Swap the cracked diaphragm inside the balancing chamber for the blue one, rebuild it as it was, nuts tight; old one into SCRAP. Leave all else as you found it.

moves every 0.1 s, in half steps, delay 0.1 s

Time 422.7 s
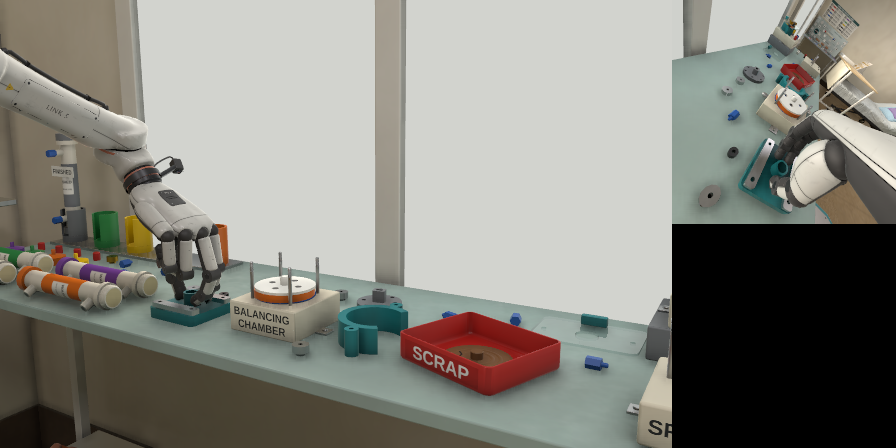C511 R439585535500600500581500442028t522542677i533591678m509591678r486557594l469555585e360485467

Rt500504500i500495500m500495500
Rt500499500i500495500m500495500
Ri500499500m500495500
Rt500506498i500497499m500499499
Rt501517496i499494498m500496498r500501497l501501497
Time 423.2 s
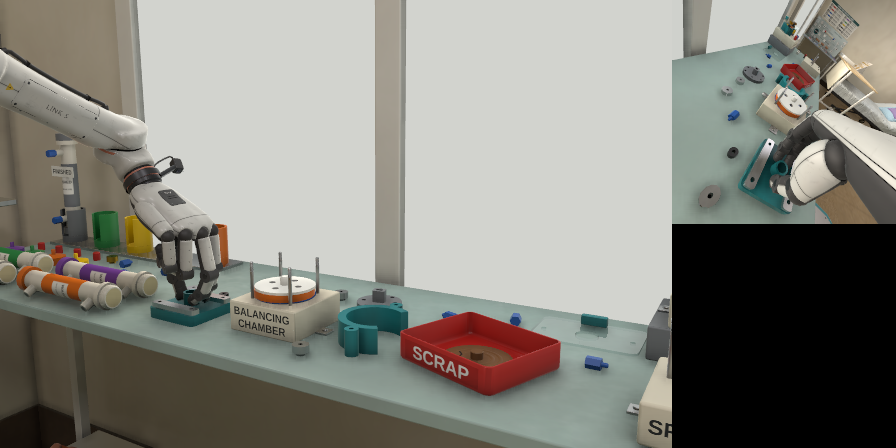C511 R439585535500600500581500442021t522542677i534585678m509584678r486557594l469555585e360485467

Rt501521494i498492497m500494497r500500496l501501496
Ri498492497r500500496
R500498498t502518495i498491497m499492497r499500496l501501496
R500488498r499500496
R500476498r500501496l501501497
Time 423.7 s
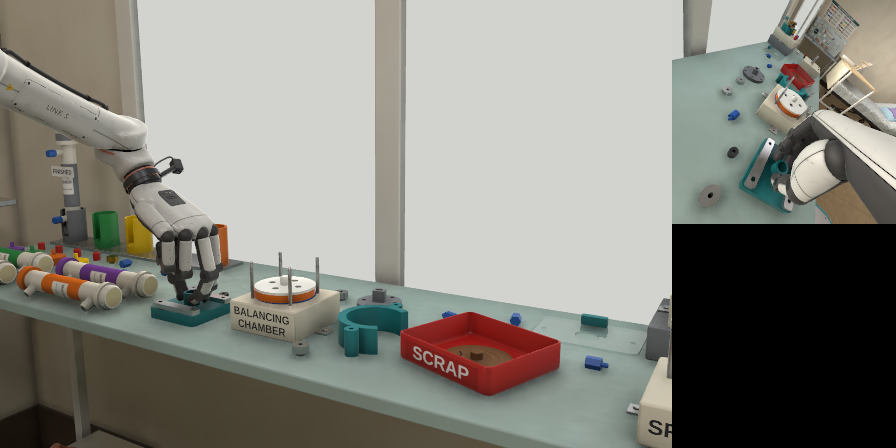C511 R439585535500600500581500442017t521546676i534585678m509585678r486557588l470557579e360485467

R500452498t502518495i498490497m500492496r500501496l500501497
R500432500t502521494i498488497m500491496r500501496l500500497
R500420500t502523493i498487496m500489495r500501496l500501497
R500420498500498500500t502524492r500501497l500501497
R502424498i498487495r499501497
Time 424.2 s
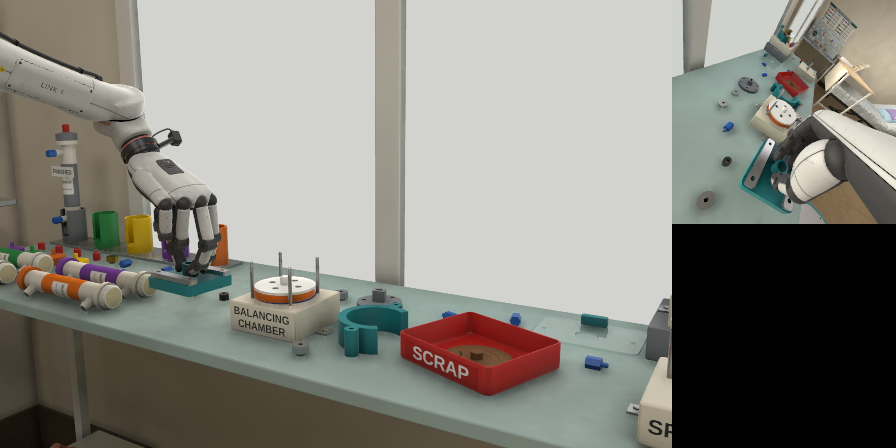C511 R439570535500600500582500442017t522547677i534585678m509585678r486558582l470558574e358484463

R506428496r499502498l500501498
R520434491
R538448483
R555472478500498500500
R567486474500498500500
